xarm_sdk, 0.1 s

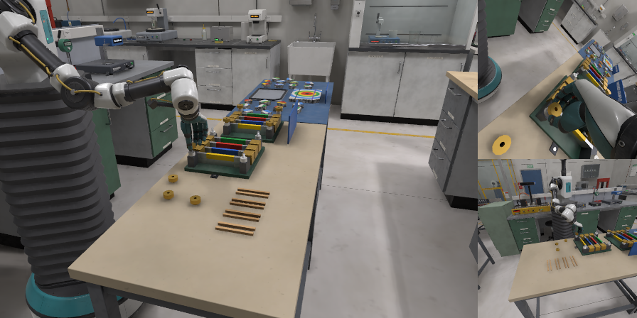R 521 -351 945, 1 1 -100, 26 97 1, 24, tips 16 28 124, 22 67 126, 4 66 125, -12 61 122, -28 62 109. Base. Camera 448 -1401 1381, 20 88 -43, 97 -23 -1
arm.set_servo_cartesian([521.0, -351.1, 944.6, 179.6, 0.4, 165.1])
arm.set_gripper_position(210)
arm.move_thumb(15.5, 27.9, 124.4)
arm.move_index(21.5, 67.3, 125.7)
arm.move_middle(4.3, 65.9, 124.9)
arm.move_ring(-12.2, 60.7, 121.9)
arm.move_little(-27.6, 62.4, 109.2)
base.move(0.0, 0.0, 0.0)

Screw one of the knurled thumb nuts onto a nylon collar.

arm.set_servo_cartesian([520.9, -351.2, 945.0, 179.6, 0.4, 165.1])
arm.set_gripper_position(76)
arm.move_thumb(17.6, 39.0, 122.0)
arm.move_index(20.2, 57.7, 123.1)
arm.move_middle(4.8, 63.0, 124.2)
arm.move_ring(-12.2, 60.6, 121.9)
arm.move_little(-27.6, 62.9, 109.2)
base.move(0.0, 0.1, 0.0)
